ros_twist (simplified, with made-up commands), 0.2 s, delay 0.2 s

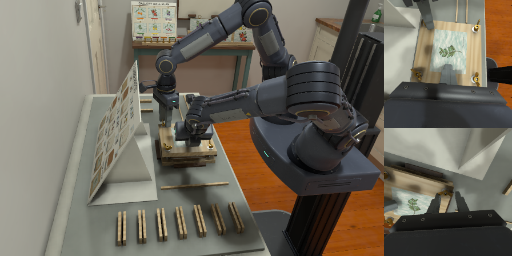R 512 -110 82, 0 0 -100, 36 -93 0, 36. L 447 25 80, 1 -57 -82, -100 0 -1, 0. Base. Camera 619 836 656, -18 -83 -53, -98 17 7

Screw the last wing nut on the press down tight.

right_twist: {linear: {x: 0.044, y: -0.008, z: -0.002}, angular: {x: 0.03, y: 0.00, z: 0.22}}
right_gripper: {position: 0.036}
left_twist: {linear: {x: 0.001, y: 0.002, z: -0.001}, angular: {x: 0.00, y: 0.00, z: 0.00}}
left_gripper: {position: 0.000}
cmd_vel: {linear: {x: 0.000, y: 0.000}, angular: {z: 0.00}}
